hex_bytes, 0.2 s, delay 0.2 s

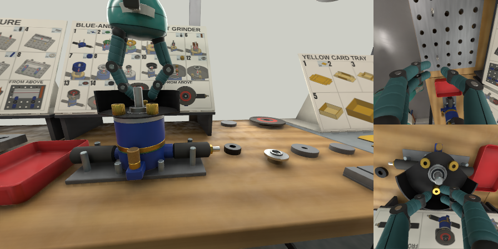R -82 9 261, -5 100 7, -97 -3 -25, 16, tips 0 -17 145, 12 16 146, -12 17 147. L -479 -50 132, 0 100 0, 7 0 100, 19, tips 0 19 145, 12 -18 146, -12 -18 147. Base. Head -6 16. Camera 145, 0 27 96, 100 0 0

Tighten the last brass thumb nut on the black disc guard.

81A7F3865800800800DEA800800800800800800800800800800800800800800800D8B800800800800800800800800800800800800800800
